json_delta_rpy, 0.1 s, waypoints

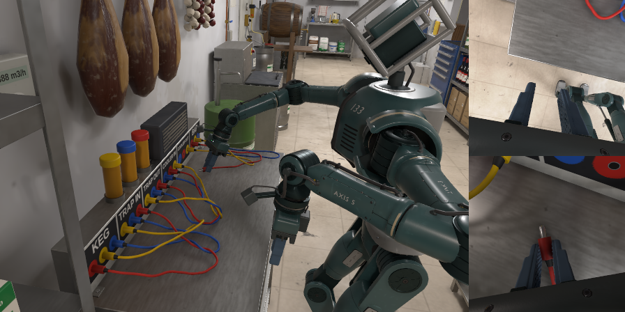R 590 -206 25, 32 25 -91, 57 -82 -2, 16. L 287 379 141, 14 0 -99, 1 -100 0, 32. Base. Camera 273 1003 647, 16 -90 -42, -98 -19 3

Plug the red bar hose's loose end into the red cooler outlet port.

{"right": {"position": {"x": 0.5, "y": -0.6, "z": 10.0}, "rotation": {"roll": -0.3, "pitch": 0.0, "yaw": 1.3}, "grip": 0.00}, "left": {"position": {"x": -0.2, "y": 0.0, "z": 0.2}}, "base": {"forward": -0.2, "left": 0.0, "turn_left": 0.0}}
